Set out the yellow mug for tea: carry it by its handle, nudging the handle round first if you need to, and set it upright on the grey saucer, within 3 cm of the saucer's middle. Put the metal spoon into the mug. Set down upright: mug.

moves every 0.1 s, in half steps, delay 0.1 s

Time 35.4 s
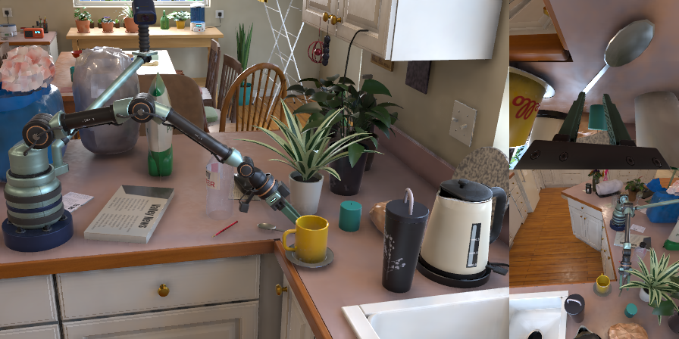C522 R542678591569572505493500600029

R536498489501502494500
R521498493501502496500
R508498497
hold
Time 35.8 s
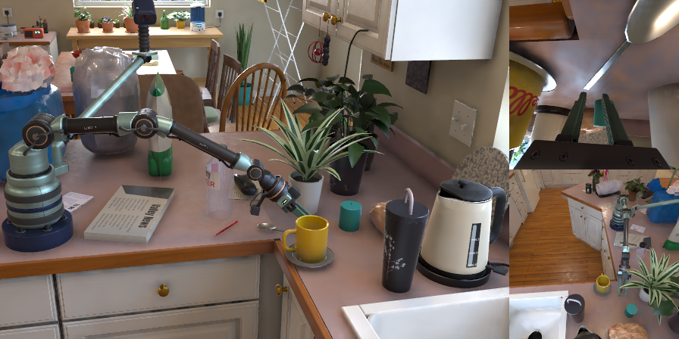C522 R549678589572570504495500600029

hold
R495508495500500502500
R492516489499502504500
R493520491
R499520496
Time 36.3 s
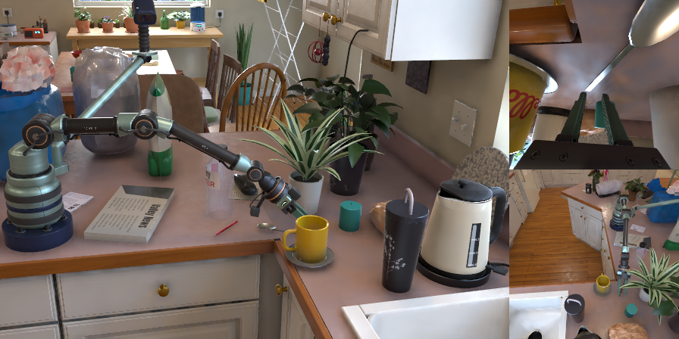C522 R548679588571571503495500600029

hold
hold
R498504500
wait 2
R498504500500500500497
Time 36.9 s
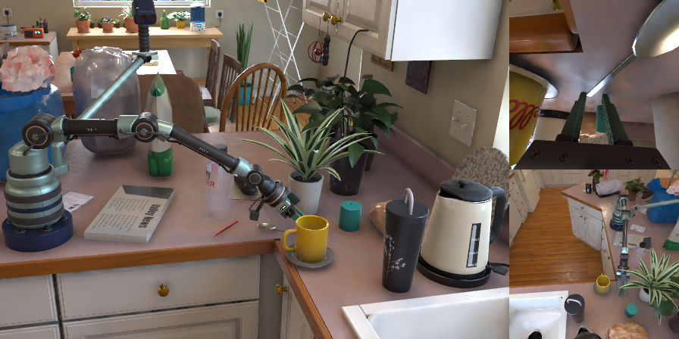C522 R548681588571571503495500600029

hold
R498504498500500502497
hold
R499504496500500500497
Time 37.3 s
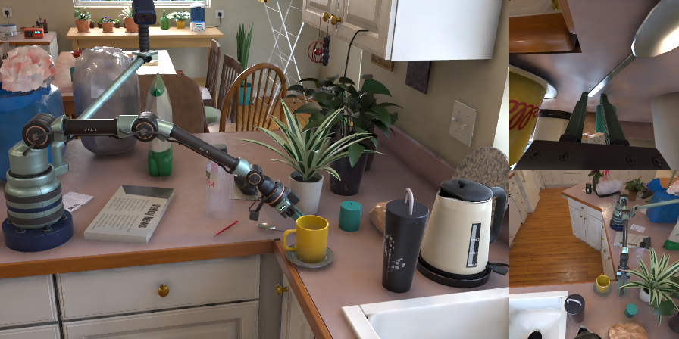C522 R548681588571570503495500600023

hold
R499504496500500502497
hold
R499504496500500500497
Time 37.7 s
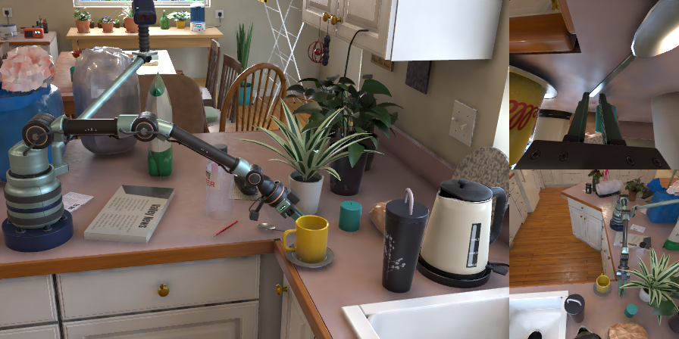C522 R548681588571570503496500600018

hold
R499504496500500502497
hold
R499504496500500500497
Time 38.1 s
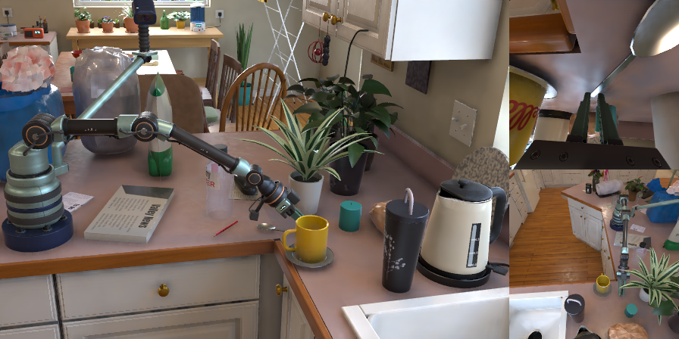C522 R548681588571571503496500600013

hold
R500504498500500502497
hold
hold
